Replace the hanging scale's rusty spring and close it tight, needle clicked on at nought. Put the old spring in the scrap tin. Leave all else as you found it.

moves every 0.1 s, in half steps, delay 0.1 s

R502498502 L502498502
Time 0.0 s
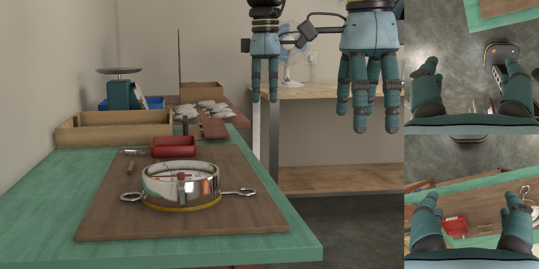C511 R538528495500600500485500401112t519434631i519566631m481566631r481434631e588450549 L556524395500600500515500599112t519566631i519434631m481434631r481566631e624476360

B503502502
B511508507
B522516515
B533524522
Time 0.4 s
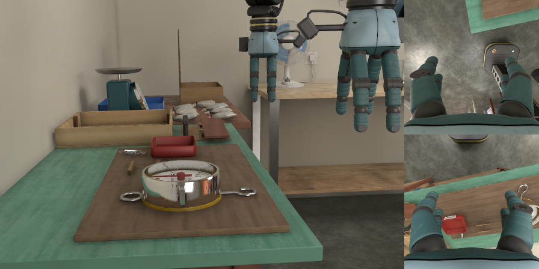C511 R534527491500600500487500401112t519434631i519566631m481566631r481434631e581450545 L554523391500600500513500599112t519566631i519434631m481434631r481566631e621476357

R494504494 B541530527
B547535530
B549537533
B549537533
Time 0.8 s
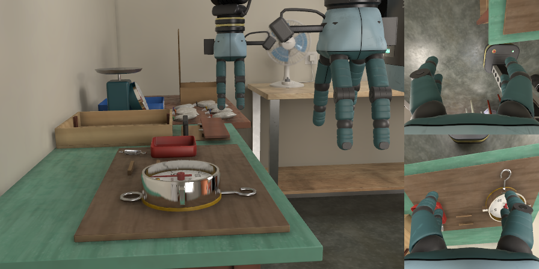C511 R514528471500600500495500400112t519434631i519566631m481566631r481434631e562450532 L542524373500600500506500600112t519566631i519434631m481434631r481566631e614476347

B547535531
B542532528
B535526524
B526519517
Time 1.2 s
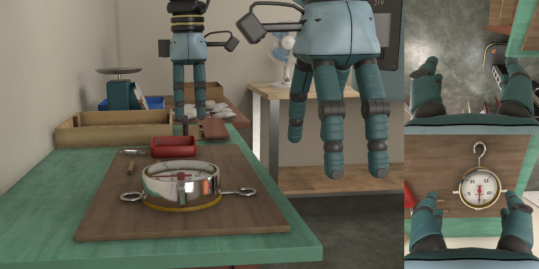C511 R493528444501600500505500400112t519434631i519566631m481566631r481434631e532449507 L530525349501600500496500600112t519566631i519434631m481434631r481566631e604476329

B515511510
hold
hold
hold
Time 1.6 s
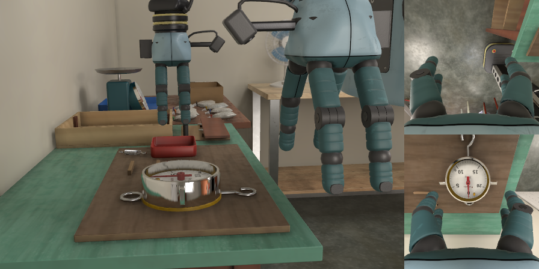C511 R490528440500600500506500400112t519434631i519566631m481566631r481434631e527449503 L529524345500600500494500600112t519566631i519434631m481434631r481566631e603476326

hold
hold
hold
hold
